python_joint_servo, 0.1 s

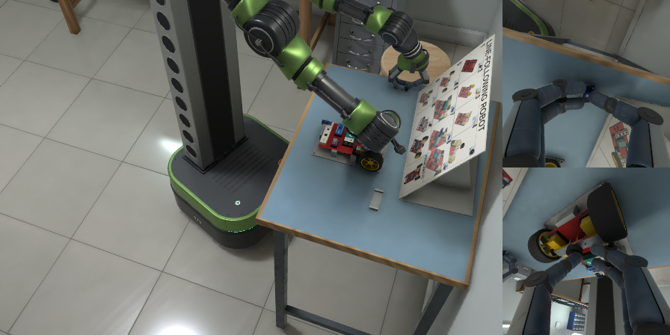R joints -11 50 14 55 -80 96, 590 7 881, -40 19 -90, -11 -98 -16, 12, tips 0 -15 146, 12 14 147, -12 15 146. L joints 7 1 86 -20 -54 -146, 517 302 811, -3 -2 -100, 83 55 -4, 4, tips 0 12 129, 12 -9 130, -12 -9 130. Torso joints 726. Base. Camera 1085 -880 2059, -45 40 -80, 71 70 -5
right.servo_j([-0.192, 0.867, 0.251, 0.967, -1.391, 1.672])
right.gripper.move(0.012)
right.move_thumb(0.000, -0.015, 0.146)
right.move_index(0.012, 0.014, 0.147)
right.move_middle(-0.012, 0.015, 0.146)
left.servo_j([0.119, 0.024, 1.492, -0.350, -0.941, -2.553])
left.gripper.move(0.004)
left.move_thumb(0.000, 0.012, 0.129)
left.move_index(0.012, -0.009, 0.130)
left.move_middle(-0.012, -0.009, 0.130)
torso.move(0.726)
base.move(0.000, 0.000, 0.000)

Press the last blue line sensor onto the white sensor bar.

right.servo_j([-0.195, 0.879, 0.216, 0.963, -1.373, 1.657])
right.gripper.move(0.014)
right.move_thumb(0.000, -0.016, 0.147)
right.move_middle(-0.012, 0.014, 0.146)
left.servo_j([0.119, 0.027, 1.492, -0.349, -0.943, -2.555])
left.gripper.move(0.000)
left.move_thumb(0.000, 0.004, 0.124)
left.move_index(0.012, -0.005, 0.128)
left.move_middle(-0.012, -0.005, 0.128)
